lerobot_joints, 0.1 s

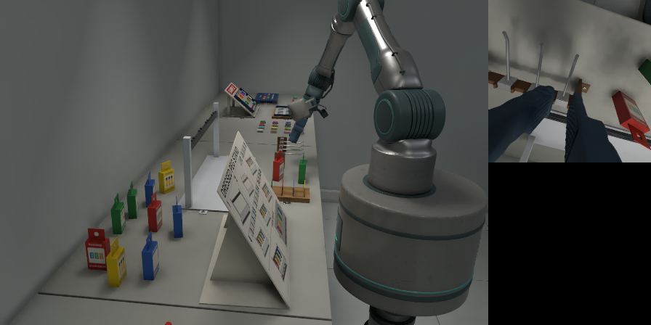R joints 64 47 92 32 39 -98, 384 -527 115, 35 5 -94, -16 99 -1, 20. Torso joints 232. Base. Camera 127 1090 611, 25 -90 -34, -96 -27 1
{"j1.pos": 63.6, "j2.pos": 46.9, "j3.pos": 92.1, "j4.pos": 32.1, "j5.pos": 38.7, "j6.pos": -97.7, "grip.pos": 22, "t1.pos": 232.2, "forward.pos": 0.0, "left.pos": 0.0, "turn_left.pos": 0.0}

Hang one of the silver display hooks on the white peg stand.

{"j1.pos": 63.6, "j2.pos": 46.3, "j3.pos": 92.2, "j4.pos": 31.8, "j5.pos": 39.1, "j6.pos": -97.2, "grip.pos": 22, "t1.pos": 218.9, "forward.pos": 0.1, "left.pos": 0.0, "turn_left.pos": 0.0}
